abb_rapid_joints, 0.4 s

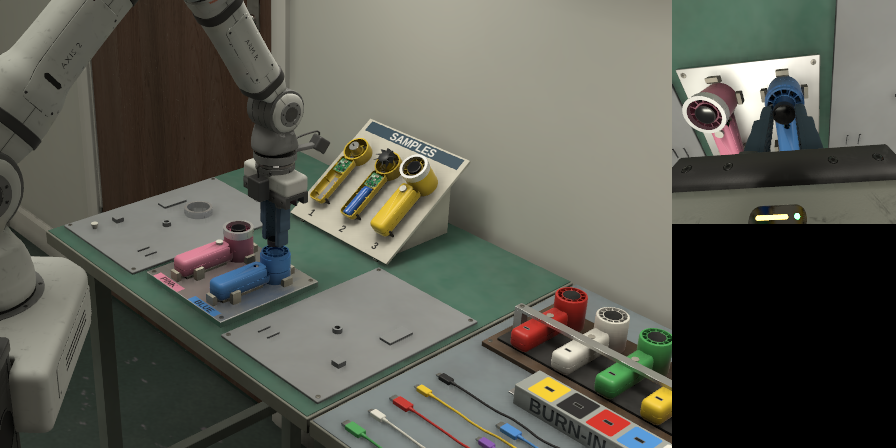R joints 47 41 108 0 31 2, 408 -376 87, 0 0 -100, -76 -65 0, 24. Torso joints 550. Base. Camera -1230 -451 942, 89 -1 -45, 0 -100 2
MoveAbsJ [47.2,41.2,108.2,0.1,30.8,1.8], vmax, fine, tool0;
g_MoveTo 24.2;
Set_torso [549.8];
Set_base [0.0,0.0,0.0];

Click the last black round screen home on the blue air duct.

MoveAbsJ [47.2,41.8,108.1,0.0,30.3,2.0], vmax, fine, tool0;
g_MoveTo 19.4;
Set_base [-0.1,0.0,0.0];
